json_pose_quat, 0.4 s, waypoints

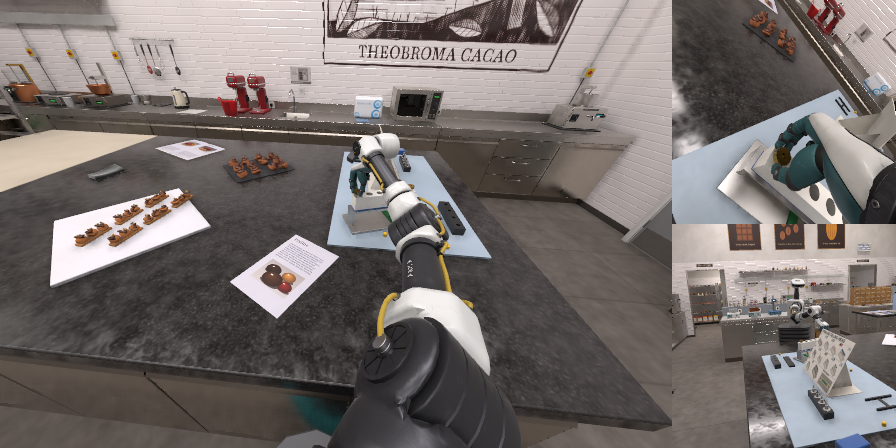R 383 -788 168, 0 0 -100, 84 -55 0, 23, tips 15 27 124, 24 63 126, 6 67 125, -10 40 66, -21 40 59. Base. Head -58 34. Camera 56 -83 563, 41 -70 -58, -85 -53 3
{"arm": {"position": [0.383, -0.788, 0.168], "rotation": [0.001, -0.880, -0.476, -0.001], "gripper": 0.023, "thumb": [0.015, 0.027, 0.124], "index": [0.024, 0.063, 0.126], "middle": [0.006, 0.067, 0.125], "ring": [-0.010, 0.040, 0.066], "little": [-0.021, 0.040, 0.059]}, "base": [0.000, 0.000, 0.000], "head": [-1.016, 0.599]}

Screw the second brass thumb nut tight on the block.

{"arm": {"position": [0.381, -0.788, 0.167], "rotation": [-0.001, -0.975, -0.222, -0.001], "gripper": 0.004, "thumb": [0.017, 0.049, 0.118], "index": [0.022, 0.051, 0.122], "middle": [0.005, 0.054, 0.121], "ring": [-0.010, 0.040, 0.061], "little": [-0.020, 0.041, 0.056]}}
